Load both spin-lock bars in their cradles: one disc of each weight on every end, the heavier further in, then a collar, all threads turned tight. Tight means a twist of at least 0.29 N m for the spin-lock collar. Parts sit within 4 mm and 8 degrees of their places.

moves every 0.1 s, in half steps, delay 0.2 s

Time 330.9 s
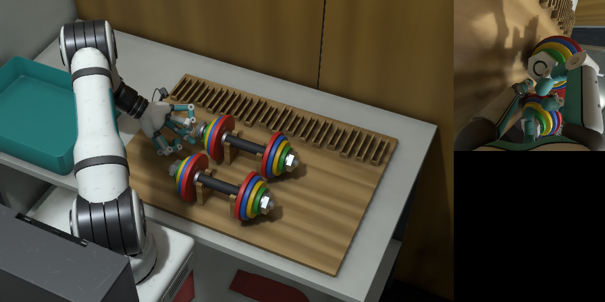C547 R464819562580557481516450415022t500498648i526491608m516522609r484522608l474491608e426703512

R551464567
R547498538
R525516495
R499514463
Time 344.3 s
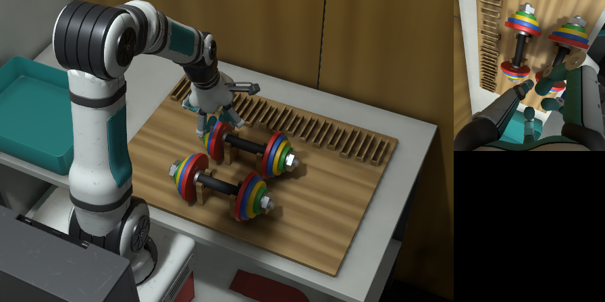C547 R487774535517596521411524462021t500500647i526491608m516522609r484522608l474491608e447650448

R506494492506504502500
hold
R503498497
hold
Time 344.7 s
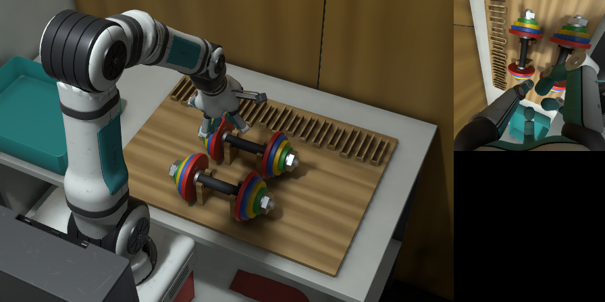C547 R490770531516593532407525472021t500500647i526491608m516522609r484522608l474491608e445649440

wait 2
Rt500495502i501500504m500501504r500501504l499500504
Rt500473508i509497521m505508520r494508521l491497521
Rt500441508i532490537m520527536r480527537l468490537
Rt500430501i547485533m529540533r471540533l453485533
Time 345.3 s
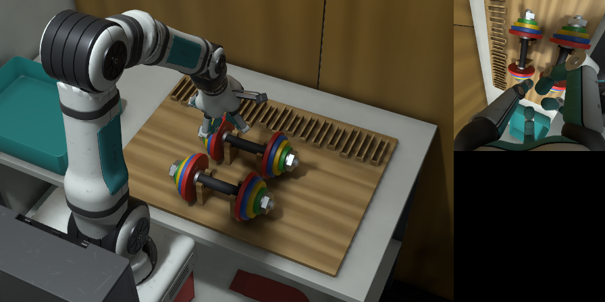C547 R491770531516593532407525472023t500497648i526491611m516523612r484522611l474491611e445649440

Rt500443494i549484516m530541516r470541516l451484516
Rt500465491
Ri514496498m509512498r491512498l486495498
Rm503504499
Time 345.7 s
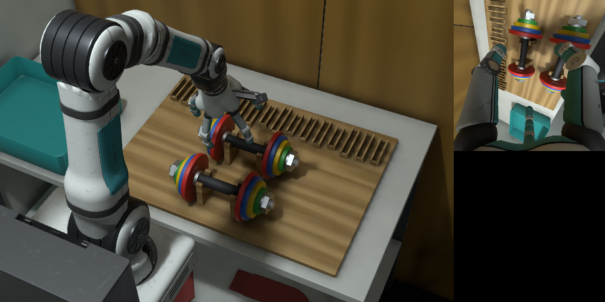C547 R491770531516593532407525472146t500421651i578474648m548566648r452566648l422475649e445649440

Rl499500499
Rt500499499
hold
hold
